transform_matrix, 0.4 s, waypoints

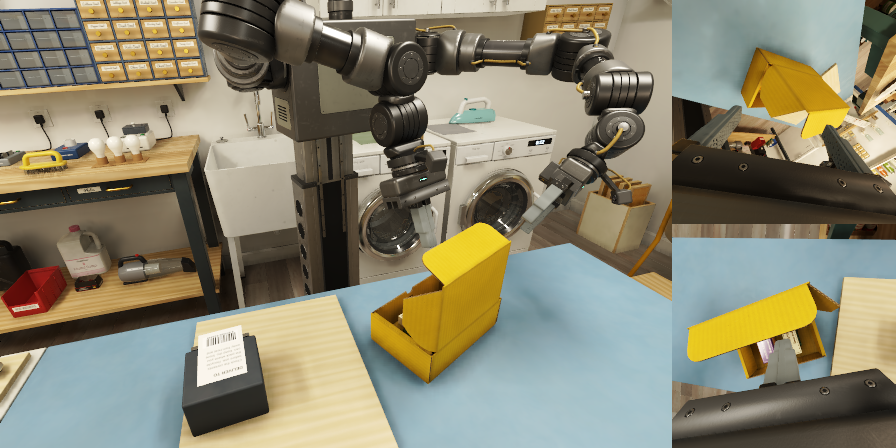R 554 -99 996, 38 8 -92, 12 -99 -4, 0. L 582 123 986, -12 -69 -72, 45 -68 58, 110. Base. Camera 963 -462 1304, -81 37 -45, 44 90 -5
right matrix: 0.919 0.117 0.375 0.554 0.094 -0.992 0.079 -0.099 0.382 -0.037 -0.924 0.996; gripper: 0.000
left matrix: 0.885 0.449 -0.124 0.582 0.251 -0.684 -0.685 0.123 -0.393 0.575 -0.717 0.986; gripper: 0.110
base: 0.000 0.000 0.000

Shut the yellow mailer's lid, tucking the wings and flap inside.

right matrix: 0.860 -0.456 0.229 0.572 -0.489 -0.865 0.114 -0.197 0.146 -0.210 -0.967 0.996
left matrix: 0.884 0.451 -0.124 0.589 0.253 -0.684 -0.684 0.093 -0.393 0.573 -0.719 0.976
